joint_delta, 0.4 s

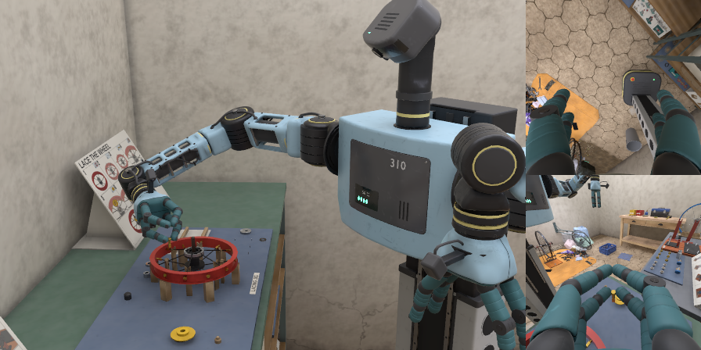R joints 90 88 -111 81 -10 88 157, 404 -358 212, 7 97 -22, 100 -7 2, 0, tips 19 -8 131, 19 6 131, -19 11 132, -19 -11 132. L joints 103 88 -75 127 -72 111 -48, 331 340 294, 0 0 -100, 0 -100 0, 112, tips 19 66 131, 19 -66 131, -19 -66 131, -19 66 131. Torso joints 712. Base. Camera 870 684 683, -54 -79 -30, -82 57 -2

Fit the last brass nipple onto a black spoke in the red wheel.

R514450551439368557193501t500501500i500498499m500495498r500505499 B500500500
